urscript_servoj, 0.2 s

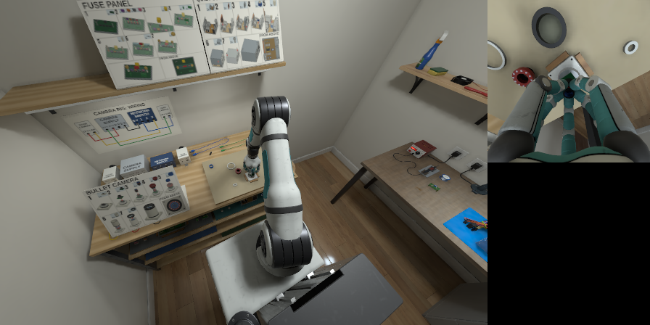R joints 20 51 100 0 29 166, 557 -182 85, 0 0 -100, -99 11 0, 13, tips 0 -15 146, 15 -5 146, 9 12 146, -8 11 146, -14 -4 146. Torso joints 861. Base. Camera 11 151 952, 56 -28 -78, -45 -89 0
servoj([0.3540, 0.8864, 1.7467, 0.0062, 0.5105, 2.8890])
rq_move(233)
set_thumb([0.000, -0.015, 0.146])
set_index([0.015, -0.005, 0.146])
set_middle([0.009, 0.012, 0.146])
set_ring([-0.008, 0.011, 0.146])
set_little([-0.014, -0.004, 0.146])
set_torso([0.861])
set_base([0.000, 0.000, 0.0000])

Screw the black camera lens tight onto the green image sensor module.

servoj([0.3547, 0.8858, 1.7482, 0.0045, 0.5083, 2.8971])
rq_move(255)
set_thumb([0.000, -0.007, 0.142])
set_index([0.004, -0.002, 0.141])
set_middle([0.003, 0.002, 0.141])
set_ring([-0.001, 0.002, 0.140])
set_little([-0.003, -0.001, 0.140])
